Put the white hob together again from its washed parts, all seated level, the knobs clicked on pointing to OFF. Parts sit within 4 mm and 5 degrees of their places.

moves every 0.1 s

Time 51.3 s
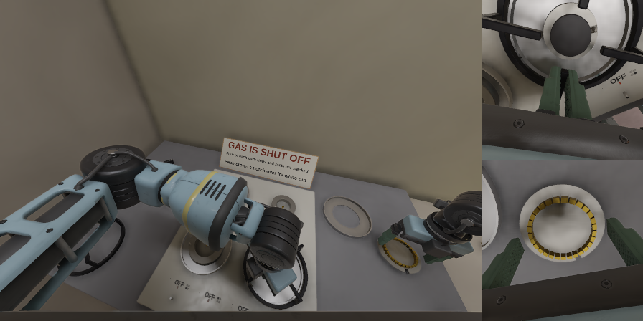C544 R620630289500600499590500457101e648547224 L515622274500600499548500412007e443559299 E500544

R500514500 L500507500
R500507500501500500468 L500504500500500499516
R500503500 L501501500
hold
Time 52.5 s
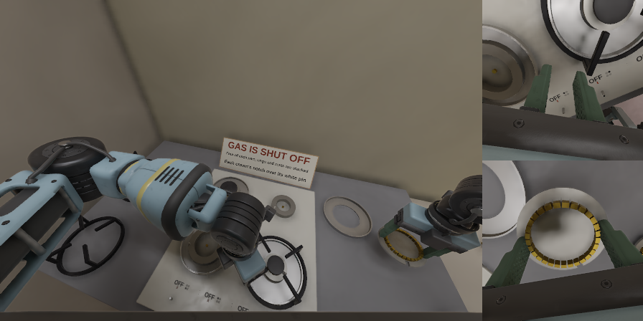C544 R608616289500600500581500442082e648546225 L498616278501600500550499414027e427554299 E500544

R442485503500515500500 L440500513500497500500e434494484
R439494503500515501500 L440501513500497501500e435493478
R438499502500515501500 L440501513500498501500e437493472
R438499502500515500500 L440500513500498500500e438493465
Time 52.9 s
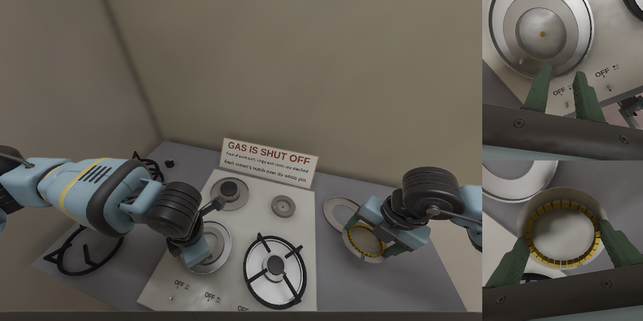C544 R581614290500600501566500425082e644552242 L471617283501600500553499415027e397551289 E500544

R438499502500515500500e475517557 L439501513500497500500e441494459
R438499502500515500500e468515557 L439501512500497501500e446494454
R438500502500515500500e462517556 L439500509500497501500e451494449
R438500502500515501500e456517552 L439500507500497500500e457494446
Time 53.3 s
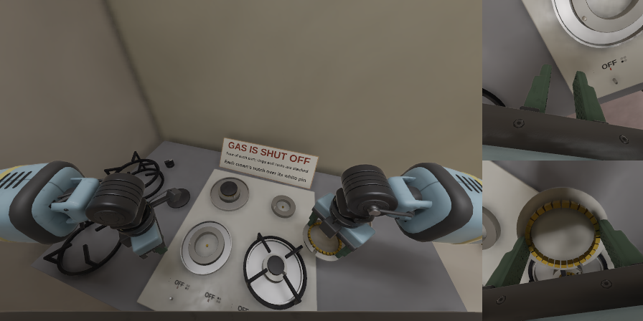C544 R554614291500600500547500412082e630560267 L444617288501600500557499418027e373549269 E500544

R439500501500515501500e451516549 L439501505500497500500e464496442
R439499501500515500500e446513544 L438500504501497501500e470496443
R438499501500515500500e442512539 L438501502501497501500
R438499502500515500500e440510532 L439501501500497500500
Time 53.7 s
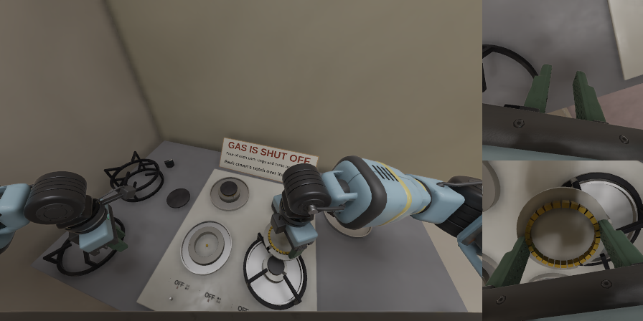C544 R527614292501600500526500403082e606566287 L417617289501600500561500421027e359547243 E500544

R439499502500515500500e439508526 L438501501500497500500
R439499502501515501500e439507521 L438501501500497501500
R439500501501515501500e439506515 L440501500500497501500
R439499501500515501500e440495512 L442500500
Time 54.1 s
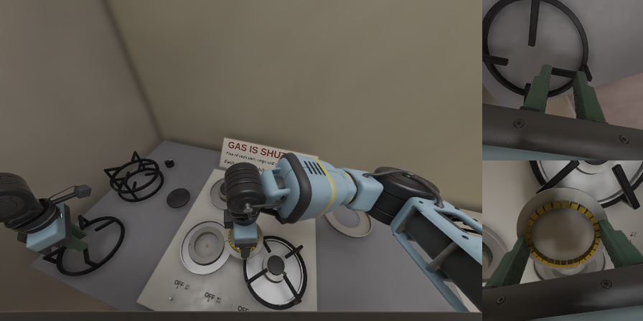C544 R500614292500600500503500400082e579570296 L390617289501600500564500423027e355546223 E500544

R440501502501514501500e442487509 L451500500500498500500
R443504502501514500500e445492503 L463501500500498500500
R453507502500512500500 L477500501
R467509502500508501500 L489499501
